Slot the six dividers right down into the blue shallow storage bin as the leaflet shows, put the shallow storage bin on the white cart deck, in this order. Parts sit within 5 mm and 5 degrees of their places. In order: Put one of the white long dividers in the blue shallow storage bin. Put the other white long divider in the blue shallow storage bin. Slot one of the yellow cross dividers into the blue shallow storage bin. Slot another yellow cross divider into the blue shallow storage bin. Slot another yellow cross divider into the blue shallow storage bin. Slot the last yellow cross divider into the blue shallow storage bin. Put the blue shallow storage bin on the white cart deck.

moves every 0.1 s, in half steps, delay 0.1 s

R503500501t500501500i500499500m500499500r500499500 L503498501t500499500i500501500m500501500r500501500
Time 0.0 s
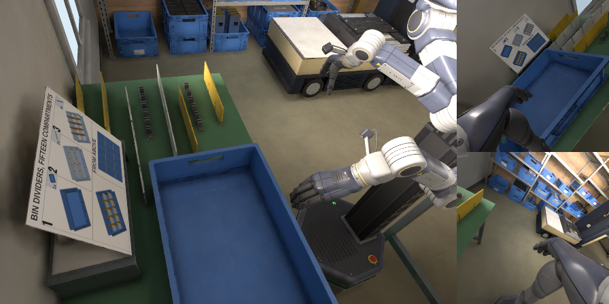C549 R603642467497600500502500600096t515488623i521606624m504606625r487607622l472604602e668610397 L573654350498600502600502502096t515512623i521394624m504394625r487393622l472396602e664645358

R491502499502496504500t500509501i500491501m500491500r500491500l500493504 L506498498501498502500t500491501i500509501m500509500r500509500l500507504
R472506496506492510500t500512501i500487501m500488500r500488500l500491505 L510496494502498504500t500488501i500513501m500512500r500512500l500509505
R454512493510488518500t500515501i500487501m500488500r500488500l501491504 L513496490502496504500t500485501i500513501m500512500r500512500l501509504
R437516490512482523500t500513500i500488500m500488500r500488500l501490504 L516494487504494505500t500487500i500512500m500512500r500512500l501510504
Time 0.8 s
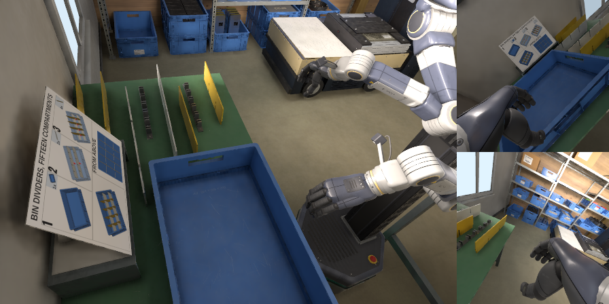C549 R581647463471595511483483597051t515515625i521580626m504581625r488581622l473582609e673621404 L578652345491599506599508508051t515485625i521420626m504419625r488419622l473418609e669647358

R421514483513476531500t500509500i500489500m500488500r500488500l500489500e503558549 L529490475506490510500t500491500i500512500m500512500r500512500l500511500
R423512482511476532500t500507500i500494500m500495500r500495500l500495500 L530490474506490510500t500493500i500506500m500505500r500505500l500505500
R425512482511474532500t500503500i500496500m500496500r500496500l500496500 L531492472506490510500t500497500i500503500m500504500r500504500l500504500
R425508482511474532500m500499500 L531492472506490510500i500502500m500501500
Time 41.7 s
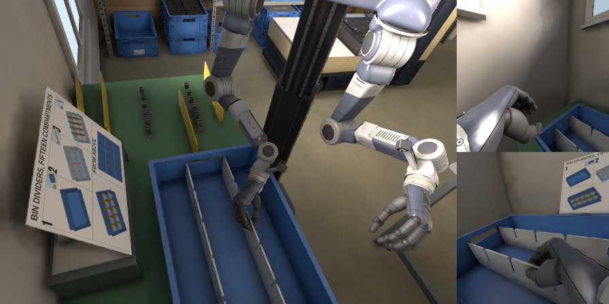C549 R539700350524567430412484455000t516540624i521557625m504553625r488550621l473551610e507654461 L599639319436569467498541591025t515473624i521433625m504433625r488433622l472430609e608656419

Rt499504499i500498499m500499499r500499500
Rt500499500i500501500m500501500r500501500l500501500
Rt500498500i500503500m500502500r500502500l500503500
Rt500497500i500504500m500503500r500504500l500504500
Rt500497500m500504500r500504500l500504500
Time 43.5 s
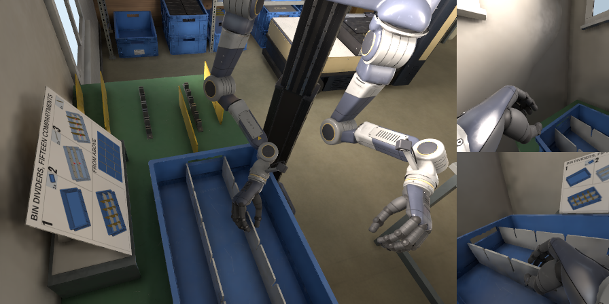C549 R539700350524567430412484455021t515529624i521565626m504566625r488565622l473568610e507654461 L599639319436569467498541591025t515473624i521433625m504433625r488433622l472430609e608656419

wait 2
R499474503t500498500i500502500m500501500r500502500l500502500
R501448502
R499428503
R498414505
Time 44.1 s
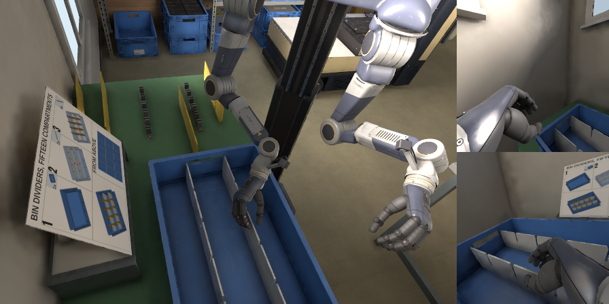C549 R539692350524567430412485455024t515527624i521567626m504566625r488567622l473569610e507654462 L599639319436569467498541591025t515473624i521433625m504433625r488433622l472430609e608656419

R485408515503500503500
R469416530509500505500
R448440548513500505500
R435464562518500507500
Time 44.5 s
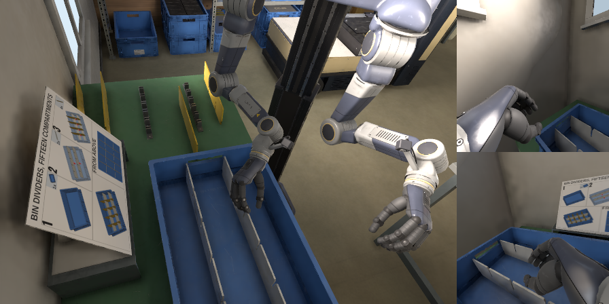C549 R534674354523571433413485454025t515527624i521567626m504567625r488567622l473569610e510655469 L599639318436569467498541591025t515473624i521433625m504433625r488433622l472430609e608656419

R425484570521500509500
R424496573521500509500
R424502573522500510500
R424502571524500510500
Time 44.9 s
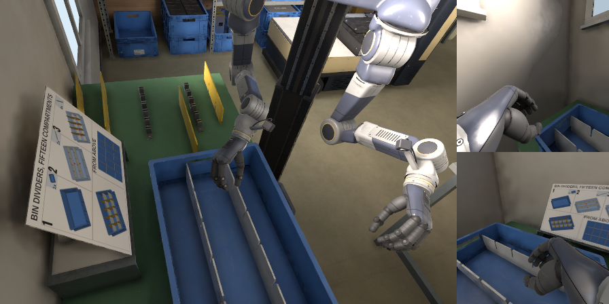C549 R517671370518582445413487452025t515527624i521567626m504567625r488567622l473569610e527654486 L599639319436569467498542591025t515473624i521433625m504433625r488433622l472430609e608656419

R422502572524500510500
R422504572524500510500
R424504573523500508500
R424502573523500508500
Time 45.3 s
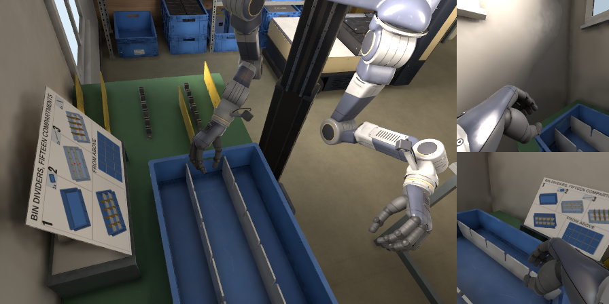C549 R500672386512591461414490450025t515527624i521567626m504567625r488567622l473569610e536651493 L599639318436569467498541591025t515473624i521433625m504433625r488433622l472430609e608656419

R424502573524500510500
R424502573524500510500
R424502571524500510500
R424502571522500510500
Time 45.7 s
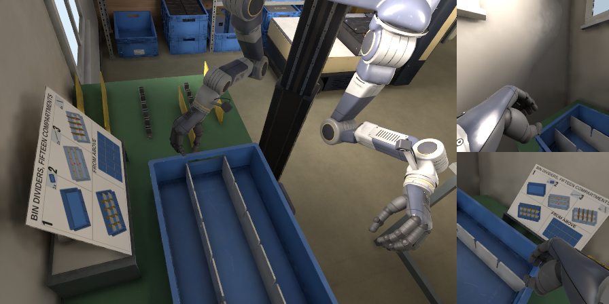C549 R483673402506597477414493449025t515527624i521567626m504567625r488567622l473569610e539650493 L599639319436569467498541591025t515473624i521433625m504433625r488433622l472430609e608656419

R424502571522500510500
R424502571523502508500
R424502571523502508500
R424504571524500510500
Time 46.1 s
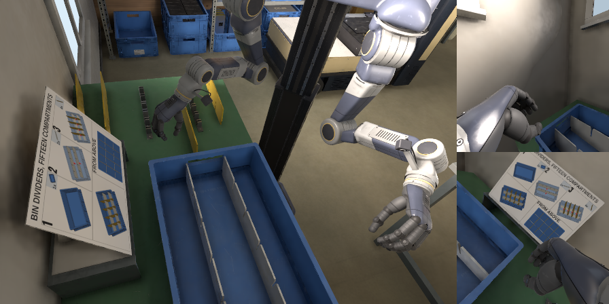C549 R465674418500600494414497448025t515527624i521567626m504567625r488567622l473569610e539651489 L599639319436569467498541591025t515473624i521433625m504433625r488433622l472430609e608656419

R424504573524500510500
R424504573524500510500
R424504573524500510500
R424504571522500510500
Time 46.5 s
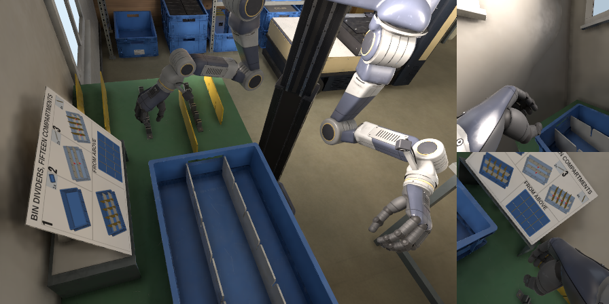C549 R448675434493599511415500448025t515527624i521567626m504567625r488567622l473569610e534653482 L599639319436569467498541591025t515473624i521433625m504433625r488433622l472430609e608656419

R425504570521500509500
R424504571523502508500
R424504573524502510500
R426504572524500510500
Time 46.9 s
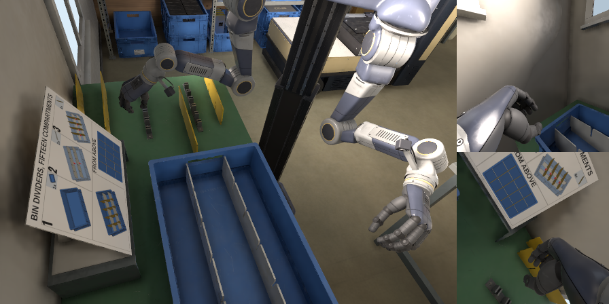C549 R431676450487595528414504449025t515527624i521567626m504567625r488567622l473569610e526655476 L599639319436569467498541591025t515473624i521433625m504433625r488433622l472430609e608656419

R426504572524500510500
R424504571522500510500
R424504571522500510500
R425504570524500510500
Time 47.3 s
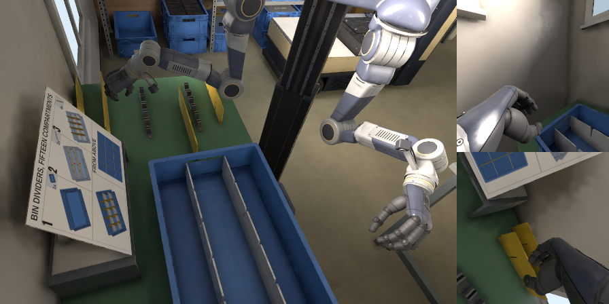C549 R413677467481588544414507449025t515527624i521567626m504567625r488567622l473569610e517656470 L599639319436569467498541591025t515473624i521433625m504433625r488433622l472430609e608656419

R425504570524500510500
R425506570522500510500
R430504566522500510500e452490500
R439504560519500509500
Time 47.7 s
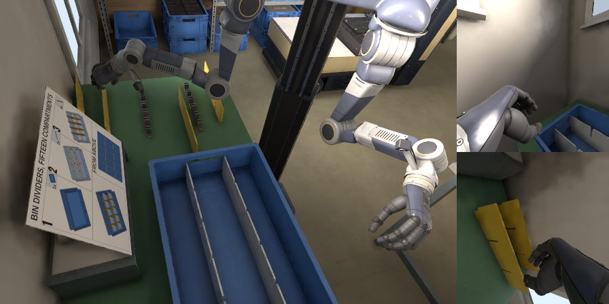C549 R396678483476578558413510451025t515527624i521567626m504567625r488567622l472569610e505654466 L599639319436569467498541591025t515473624i521433625m504433625r488433622l472430609e608656419

R453502548514500507500
R467502531509500505500
R485500515506500504500
R497498503
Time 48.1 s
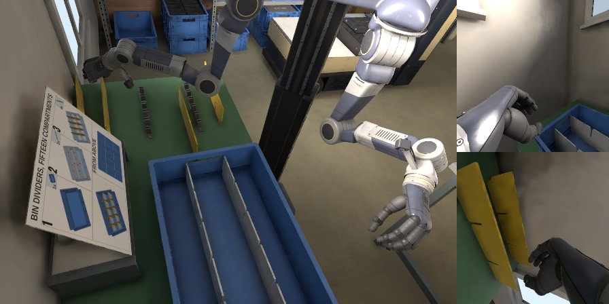C549 R386679492473571566413511452025t515527624i521567626m504567625r488567622l472569610e497652467 L599639319436569467498542591025t515473624i521433625m504433625r488433622l472430609e608655420

hold
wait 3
R503500501
hold
hold
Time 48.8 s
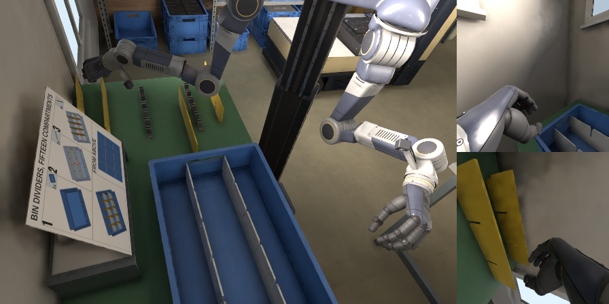C549 R386679492473570566413511452025t515527624i521567626m504567625r488567622l472569610e497652467 L599639319436569467498542591025t515473624i521433625m504433625r488433622l472430609e608655420

hold
R500516500
R499536498
R499552498
R500560500
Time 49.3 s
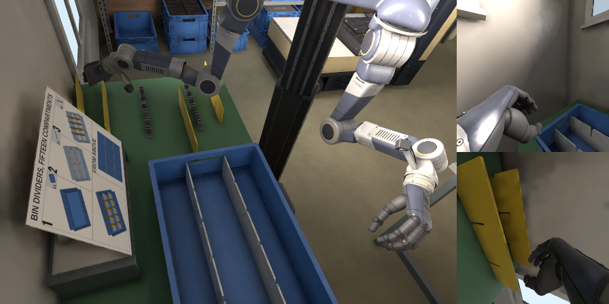C549 R386684492473570566413511452025t515527624i521567626m504567625r488567622l472569610e497652467 L599639319436569467498542591025t515473624i521433625m504433625r488433622l472430609e608655420

R500560500
R503554501
R503546501
R503538501
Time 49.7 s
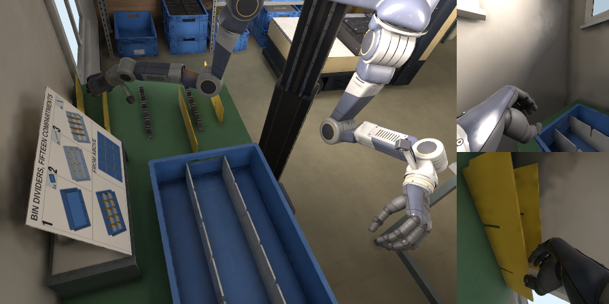C549 R386697491473570566413511452025t515527624i521567626m504567625r488567622l472569610e498653467 L599639319436569467498542591025t515473624i521433625m504433625r488433622l472430609e608655420

R501530502
R503526501
R503514501
hold
